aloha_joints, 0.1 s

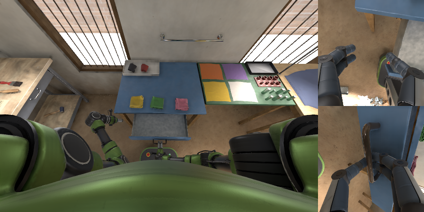R joints -88 -13 69 -18 -57 99, 231 -10 678, 82 -1 -57, 57 -1 82, 2, tips 0 -12 145, 12 6 145, -12 7 145. L joints 38 -11 106 37 -103 55, 384 363 852, 25 10 -96, 6 -99 -9, 65, tips 0 42 145, 12 -40 146, -12 -40 146. Torso joints 719. Base. Head 0 63. Camera 96 1 1705, 45 0 -89, 0 -100 0
[0.669, -0.198, 1.843, 0.646, -1.798, 0.955, 0.51, 0.000, 0.042, 0.145, 0.012, -0.040, 0.146, -0.012, -0.040, 0.146, -1.538, -0.231, 1.206, -0.318, -0.995, 1.729, 0.01, 0.000, -0.012, 0.145, 0.012, 0.006, 0.145, -0.012, 0.007, 0.145, 0.719, 0.000, 0.000, 0.000, 0.001, 1.101]

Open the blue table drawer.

[0.669, -0.198, 1.843, 0.646, -1.798, 0.955, 0.52, 0.000, 0.041, 0.145, 0.012, -0.041, 0.146, -0.012, -0.040, 0.146, -1.633, -0.264, 1.302, -0.291, -1.071, 1.801, 0.17, 0.000, -0.024, 0.145, 0.012, 0.023, 0.146, -0.012, 0.024, 0.146, 0.719, 0.000, 0.000, 0.000, 0.003, 1.100]
